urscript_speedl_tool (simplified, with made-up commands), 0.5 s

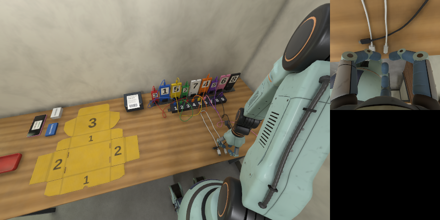R 343 688 228, 2 98 -18, 92 -8 -38, 21, tips 0 -18 132, 16 9 133, -16 9 133. Base. Camera 1509, 0 82 58, 100 0 0

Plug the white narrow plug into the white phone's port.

speedl(in_tool([0.004, 0.000, 0.038, 0.01, 0.00, 0.05]), a=5)
rq_move(217)
set_thumb([0.000, 0.000, 0.000])
set_index([0.000, 0.000, 0.000])
set_middle([0.000, 0.000, 0.000])
set_base([0.000, 0.000, 0.000])
